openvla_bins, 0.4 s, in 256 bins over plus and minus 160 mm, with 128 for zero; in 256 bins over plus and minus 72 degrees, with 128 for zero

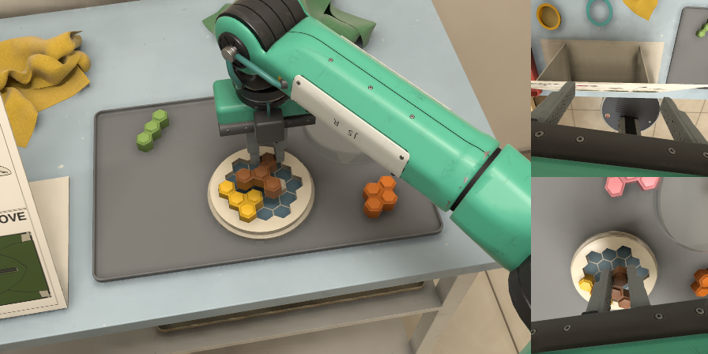R 2 -31 790, 3 56 83, 99 -13 6, 20. L -421 -132 545, 3 55 83, 100 -3 -2, 110. Camera 701, -3 -55 -83

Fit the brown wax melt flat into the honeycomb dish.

127 130 132 130 129 130 28 128 128 128 128 128 128 255
